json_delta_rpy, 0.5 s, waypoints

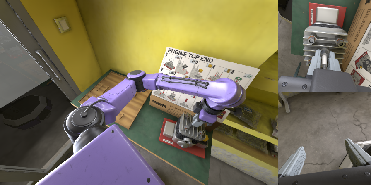R -100 -287 486, -82 0 -57, 0 100 0, 94. L 435 28 1037, 0 0 -100, 93 37 0, 19. Base. Head 48 50. Camera 102 57 1489, 43 47 -77, 74 -68 0

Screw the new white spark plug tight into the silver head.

{"right": {"position": {"x": -0.4, "y": 0.0, "z": 0.0}}, "left": {"position": {"x": -0.4, "y": -0.9, "z": -0.2}, "rotation": {"roll": 0.1, "pitch": 0.1, "yaw": -4.4}, "grip": 0.32}}
